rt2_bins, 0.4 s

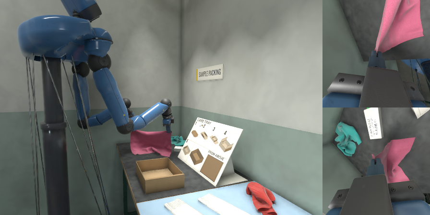R 587 -107 162, 32 30 -90, -65 -61 -44, 2. L 393 99 161, 32 31 -90, -66 -61 -44, 3. Base. Camera -213 -1199 462, 56 83 -10, 83 -56 -1

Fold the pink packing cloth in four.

0 128 128 162 128 128 128 246 127 128 162 128 128 128 246 128 128 128
